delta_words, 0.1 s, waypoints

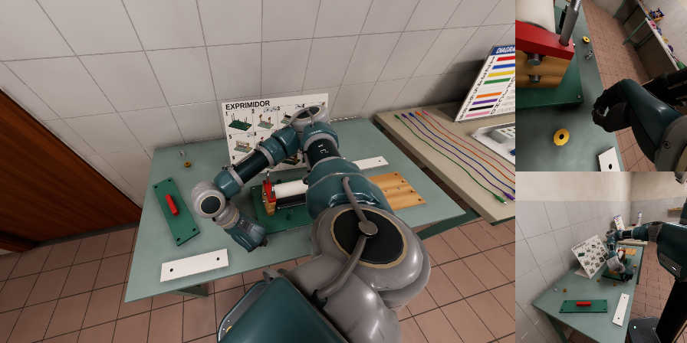R -15 551 171, 0 100 0, 91 0 -41, 10, tips 15 33 125, 24 56 126, 6 60 125, -10 41 57, -22 41 52. Base. Head -43 52. Camera 607, 0 79 62, 100 0 0

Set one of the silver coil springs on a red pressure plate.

R right 8 up 34 away 17 cw 9 close 10t502511497i498493498m499494498r499501499l500500500 B500500500 E502500
